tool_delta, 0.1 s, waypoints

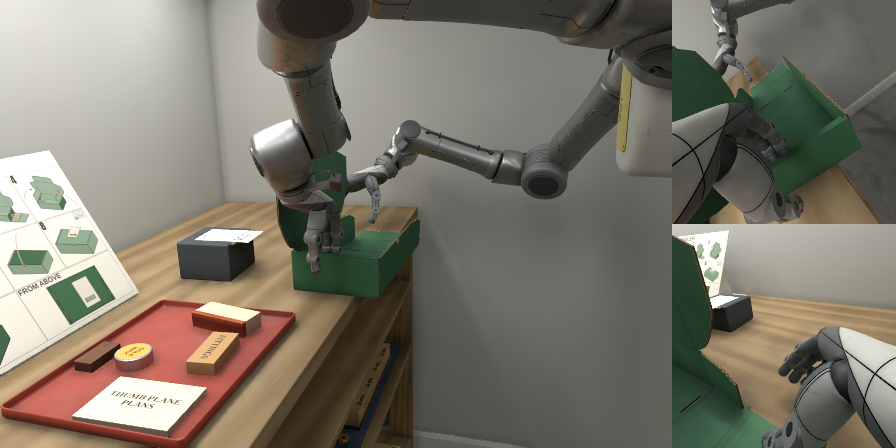R 33 331 1292, -14 79 -60, -99 -8 12, 66, tips 12 10 134, 24 92 135, 6 93 135, -11 93 131. L -34 309 906, 0 100 1, -35 1 -94, 43, tips 14 -22 134, 25 -80 135, 6 -81 135, -11 -81 132. Base. Camera 1226, -1 26 97, 100 4 0

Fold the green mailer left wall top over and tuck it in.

R511499507497506510499t500500500i500499500m500500500r500500500 L499486475499500498499t500501500i500499500m500500500r500500499 B500501500
